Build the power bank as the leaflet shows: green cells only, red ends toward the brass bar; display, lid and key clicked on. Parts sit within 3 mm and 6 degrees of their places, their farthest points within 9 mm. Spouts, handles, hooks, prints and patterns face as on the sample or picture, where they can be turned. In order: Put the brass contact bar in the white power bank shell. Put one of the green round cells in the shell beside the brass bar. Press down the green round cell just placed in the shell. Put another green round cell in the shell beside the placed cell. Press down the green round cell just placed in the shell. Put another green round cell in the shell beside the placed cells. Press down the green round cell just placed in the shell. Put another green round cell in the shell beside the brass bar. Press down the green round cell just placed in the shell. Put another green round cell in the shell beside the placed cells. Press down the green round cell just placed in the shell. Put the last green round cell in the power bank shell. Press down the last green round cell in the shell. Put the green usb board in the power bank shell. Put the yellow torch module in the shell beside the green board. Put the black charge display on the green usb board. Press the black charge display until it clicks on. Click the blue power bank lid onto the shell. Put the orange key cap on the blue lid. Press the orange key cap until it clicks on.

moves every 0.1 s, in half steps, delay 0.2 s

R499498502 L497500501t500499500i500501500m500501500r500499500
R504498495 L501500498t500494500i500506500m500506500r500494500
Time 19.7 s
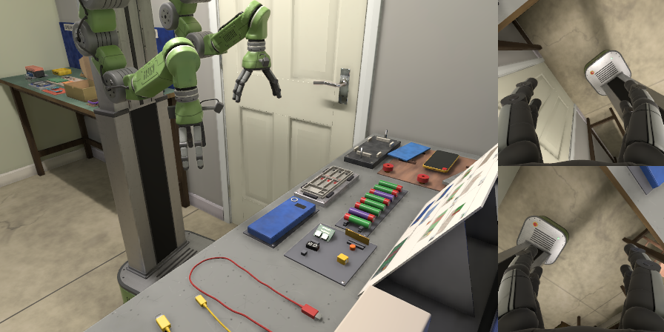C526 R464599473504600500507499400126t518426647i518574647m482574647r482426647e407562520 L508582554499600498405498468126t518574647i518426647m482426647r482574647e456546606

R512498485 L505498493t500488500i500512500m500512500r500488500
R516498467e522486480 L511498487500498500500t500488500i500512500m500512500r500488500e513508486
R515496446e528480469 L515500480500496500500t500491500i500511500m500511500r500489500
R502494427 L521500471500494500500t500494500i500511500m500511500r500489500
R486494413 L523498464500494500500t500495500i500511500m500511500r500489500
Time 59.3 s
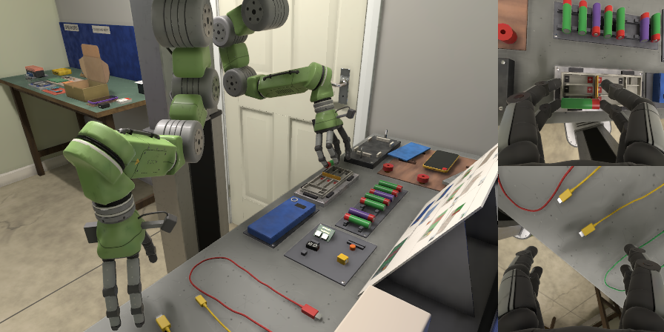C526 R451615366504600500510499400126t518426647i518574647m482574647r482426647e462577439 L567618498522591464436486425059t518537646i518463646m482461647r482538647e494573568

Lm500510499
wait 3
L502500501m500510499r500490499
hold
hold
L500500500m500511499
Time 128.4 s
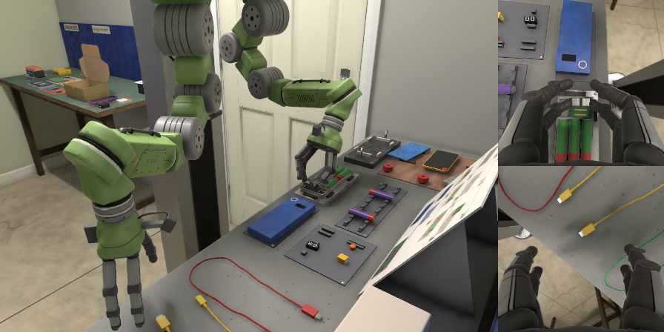C526 R451615366504600500510499400126t518426647i518574647m482574647r482426647e462575439 L542620469460583461424493565024t518520646i518480647m482478647r482522647e515571551

Lm500507498
hold
Lr500493498
hold
Lm500508498
L501502503m500508497
L501506504
L501510504502502501500m500509497r500492497
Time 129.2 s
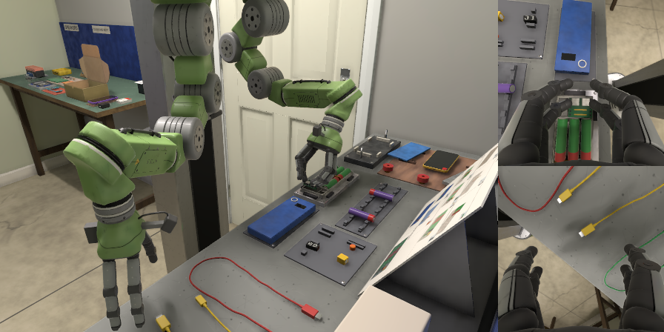C526 R451615366504600500510500400126t518426647i518574647m482574647r482426647e462575439 L542620470459583461424493565024t518520646i518480647m482478647r482522647e515571551

L501510503
L501508503500500500500
L499506502m500509497r500491497
L499504504
L499502504m500510497
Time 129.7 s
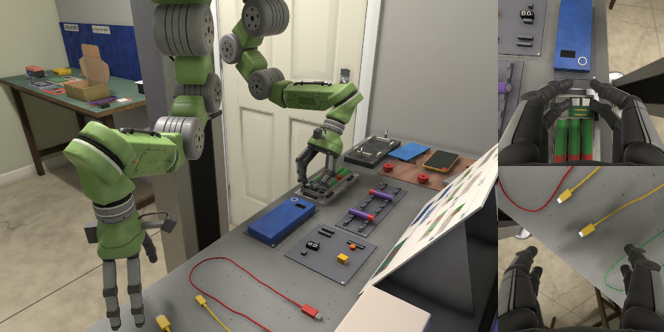C526 R451615366504600500510500400126t518426647i518574647m482574647r482426647e462575439 L543623470459583462424492565024t518520646i518480647m482478647r482522647e516572550

Lr500490497
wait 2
Lt500506500i500494500m500504497r500496498
L499498502t500508500i500492500m500501497r500499498
Lm500500498r500500498
Lm500499498r500501498
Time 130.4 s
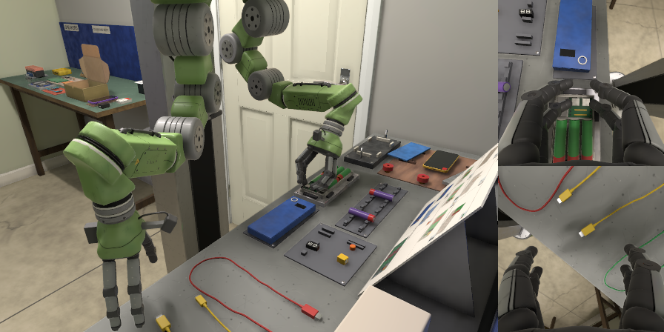C526 R451615366504600500510500400126t518426647i518574647m482574647r482426647e462575439 L542623470459583462424493565029t518523646i518478647m482478646r482522646e516572550

Lm500498499r500502499
Lm500497500r500503500
Lm500496502r500505502
Lt500502500i500498500m500494502r500506502
L499498502
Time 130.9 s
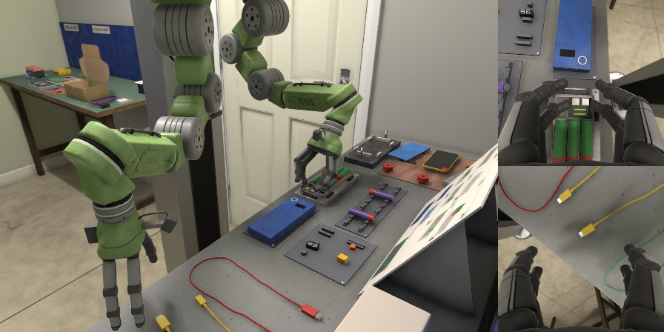C526 R451615366504600500510499400126t518426647i518574647m482574647r482426647e462575439 L542623470459583462424493565040t518528646i518472647m482475644r482524645e516572550

Lt500501500m500497501
hold
L501498504
hold
L499498502
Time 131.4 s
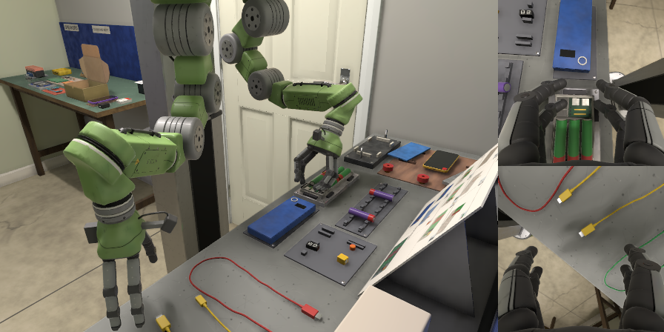C526 R451615366504600500510500400126t518426647i518574647m482574647r482426647e462575439 L542623470459583462424493565043t518530646i518470647m482470647r482529646e516572550

hold
hold
L499490502t500497500i500505500m500504500r500496500
L501482498500498500500t500495500i500506500m500505500r500495500
L501484484500490500500m500505500
L503492467501480498500t500496500i500506500m500505500r500495500
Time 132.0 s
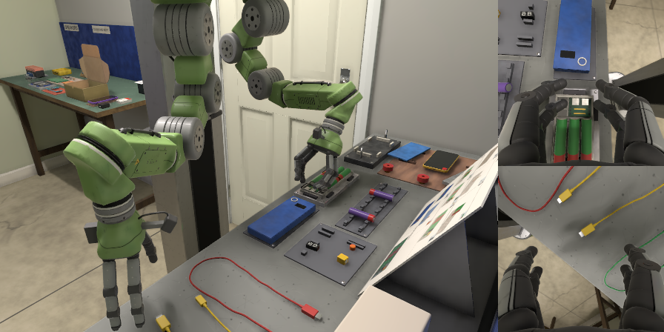C526 R451615366504600500510500400126t518426647i518574647m482574647r482426647e462575439 L542621470459583461424493564038t518527646i518473647m482473647r482527646e516571550

L504496451503472499500t500496500m500505500r500495500
L506498441503466499500t500499500i500502500m500501500r500499500
L507500437503462497500t500496499i500507498m500506498r500494498
L507502437501460496500t500499500i500501500m500502500r500499500
L507500437501460496500t500498500i500504499m500504499r500496499
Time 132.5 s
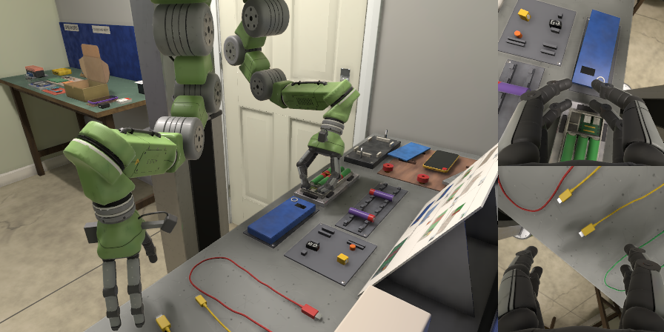C526 R451615366504600500510499400126t518426647i518574647m482574647r482426647e462575439 L544620455472585455410492542027t518523646i518479647m482478646r482522646e518572547

L505500436503462499500t500497499i500505498m500505499r500495499
L505500436501462498500t500499500i500501500m500501500r500500501
L507500437501462496500t500500501i500497501m500498501r500502501
L507500437503462497500t500501501
L507498437503460497500
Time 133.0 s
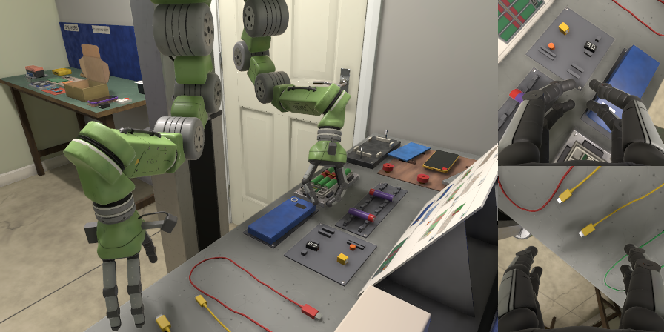C526 R451615366504600500510499400126t518426647i518574647m482574647r482426647e462575439 L547621437491586450400494508021t518520646i518483646m482482646r482519646e521572539

L506500439501460496500
L506500439501462496500
L506500439503462497500
L507500437503462497500
L507500437501462498500
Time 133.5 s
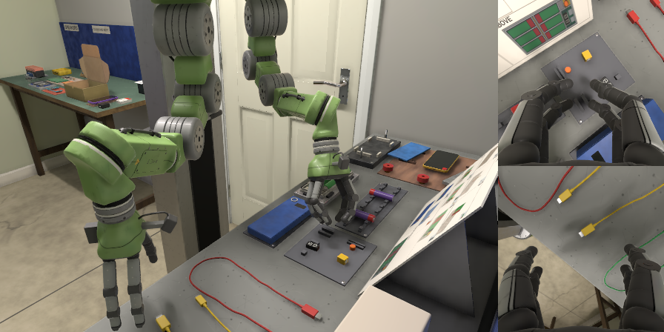C526 R451615366504600500510499400126t518426647i518574647m482574647r482426647e462575439 L549621420510588454404496472024t518520647i518480647m482480646r482520646e523570523

L507500437501462498500
L506500439503462497500
L505498442503464497500
L504498459501472498500
L502498475501482498500
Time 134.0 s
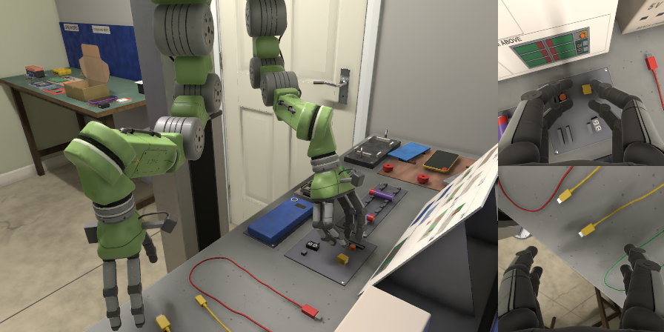C526 R451615366504600500510499400126t518426647i518574647m482574647r482426647e462575439 L552621402526589463420499441024t518520647i518480647m482480646r482520646e523563502

L501498490501490498500
L501498498
hold
hold
hold
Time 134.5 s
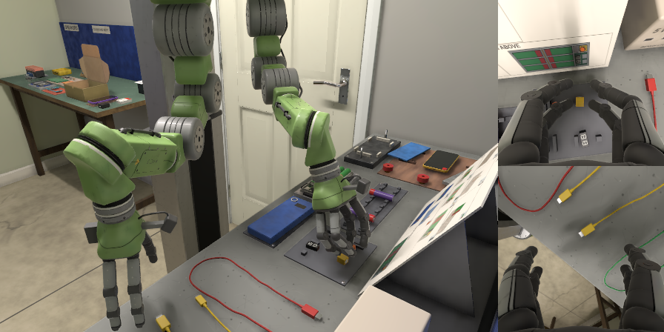C526 R451615366504600500510499400126t518426647i518574647m482574647r482426647e462575439 L552621398531589466425500434024t518520647i518480647m482480646r482520646e523561497

L501512503500498500500e499492496
L501524503
L501530503
L501528504500498500500
L501514504
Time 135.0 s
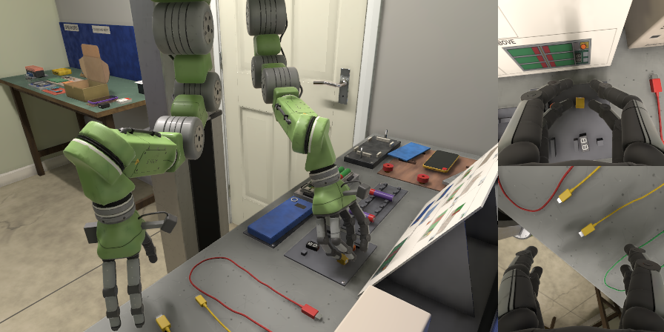C526 R451615366504600500510500400126t518426647i518574647m482574647r482426647e462575439 L553626398531589466426500433024t518520647i518480647m482480646r482520646e523561496

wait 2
Lt500497500i500503500m500503500r500498500
L499500502t500495500i500505500m500505500r500496500
Li500505500
Lt500495500i500505500m500505500r500495500
Lt500499500i500501500m500501500r500498500
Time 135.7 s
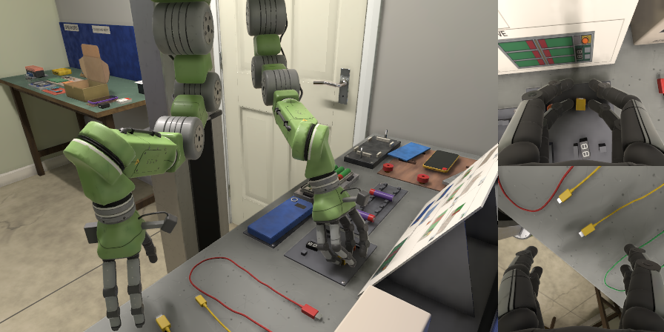C526 R451615366504600500510500400126t518426647i518574647m482574647r482426647e462575439 L553628398531589467426500432018t518517647i518483647m482483647r482518646e523561495

Lt500496499i500506498m500506498r500495498
L499496504t500496499i500506498m500507498r500494498
L499486504i500507498m500507498r500493498
L499476504t500497499e499500502
L500464506498504499500t500502501i500496501m500501500r500498500e501506511
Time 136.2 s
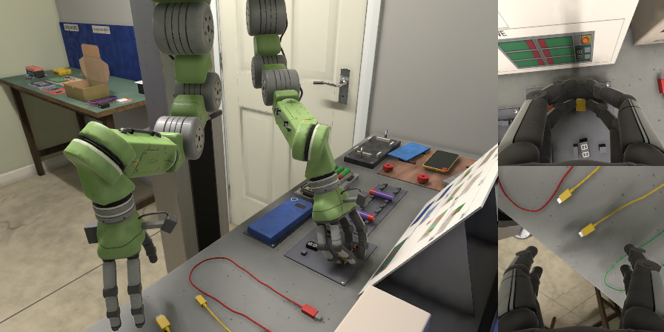C526 R451615366504600500510500400126t518426647i518574647m482574647r482426647e462575439 L553628399531589467426500432006t518511646i518490645m482486646r482515646e523561496

L500456513500508500500i500495502e500506517
L498466529500516500500r500497500
L497482546500526500500m500502500
L497494556500534500500r500496500
L499496559500536500500m500503500
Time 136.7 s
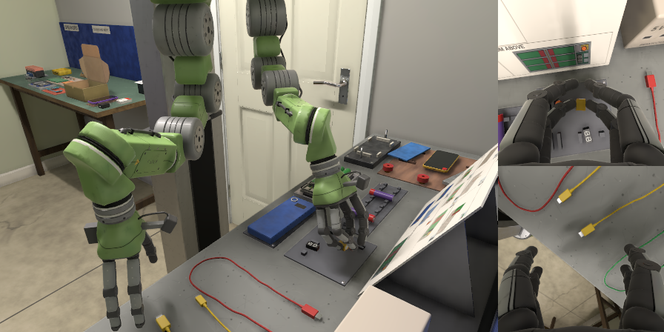C526 R451615366504600500510500400126t518426647i518574647m482574647r482426647e462575439 L552619402528589463420500439009t518513647i518487646m482485647r482515647e523564504

L499500559500536500500m500504499r500496499
L497500558502538501500r500496499
L497500558502538501500
L497500558500536500500m500505498r500495498
L499500559500536500500
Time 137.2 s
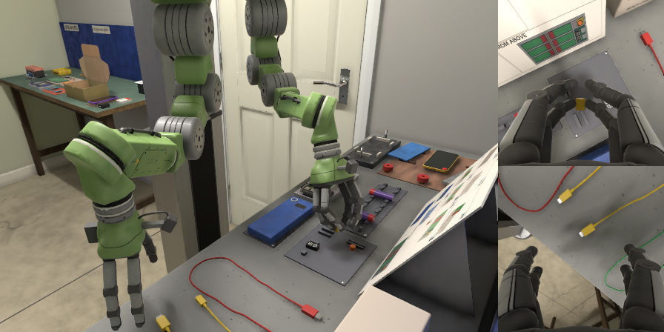C526 R451615366504600500510500400126t518426647i518574647m482574647r482426647e462575439 L551619418514589456405500470009t518513647i518487647m482485648r482514648e523569521

L499498559500536500500
L496500560502536501500m500506498
L496502560502536501500r500495498
L499500559500538500500
L499500559500538500500r500494498
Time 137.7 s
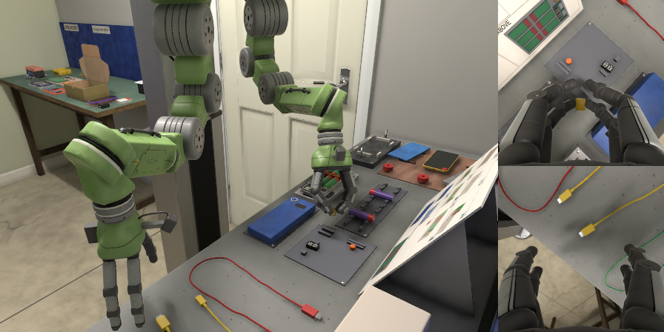C526 R451615366504600500510500400126t518426647i518574647m482574647r482426647e462575439 L550619433499589454400500504009t518513647i518487647m482485647r482514647e522571535

L496500560502536501500m500507497
L498500561502536501500
L498500561502536501500
L498500561502536501500m500507497r500494497
L498500561502536501500r500493497
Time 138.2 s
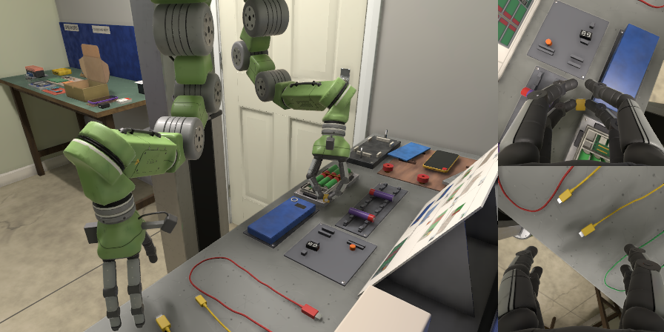C526 R451615366504600500510500400126t518426647i518574647m482574647r482426647e462575439 L549619449483589457407500538009t518513647i518487647m482486647r482514647e520571543

L499502559499534502500
L500500544499526502500
L498500529502518501500m500508497
L499500516r500492497
L500500506502504501500m500508498
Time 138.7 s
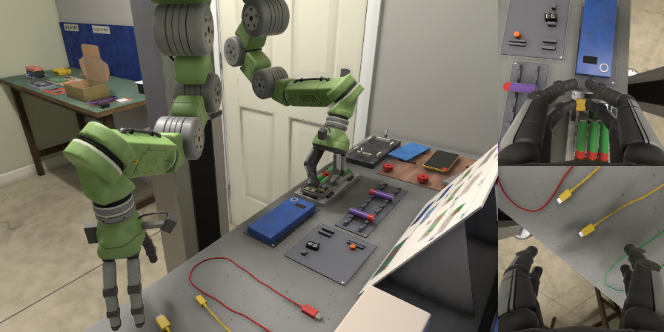C526 R451615366504600500510500400126t518426647i518574647m482574647r482426647e462575439 L548619463471588463422500563009t518513647i518487647m482486646r482514647e519569546

L501500504
Le501552496
Lr500491497e501550498
hold
Lm500509497
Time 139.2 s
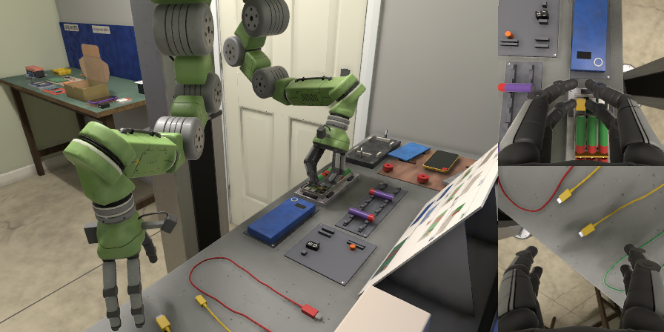C526 R451615366504600500510500400126t518426647i518574647m482574647r482426647e462575439 L548619464469589465424499565009t518513647i518487647m482486647r482514647e519569546

hold
L499500502r500491497e497492501
L497504501499498497500m500509496
L497510501
L499512502500498500500r500490497
L499510502
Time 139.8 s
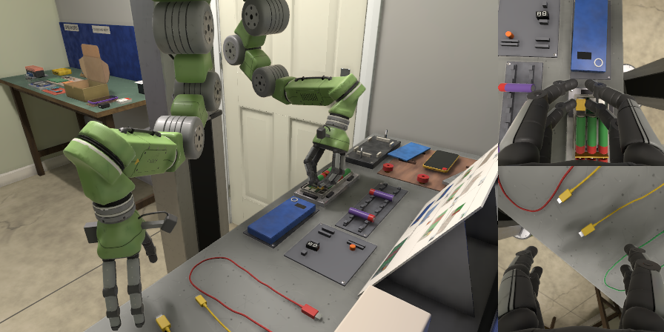C526 R451615366504600500510500400126t518426647i518574647m482574647r482426647e462575439 L548620464470589465424500564009t518513647i518487647m482486647r482514647e519569547

L499510504m500510497
L501506504
L501504503
L500504500m500510496r500490496
L500504500r500489496
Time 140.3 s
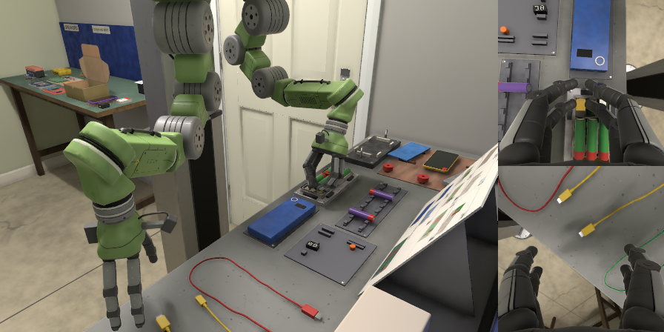C526 R451615366504600500510500400126t518426647i518574647m482574647r482426647e462575439 L548622464470589465423500564009t518513647i518487647m482486647r482514647e519570547

L499504502
L499504502m500510496
hold
Lm500511496
Lr500489495
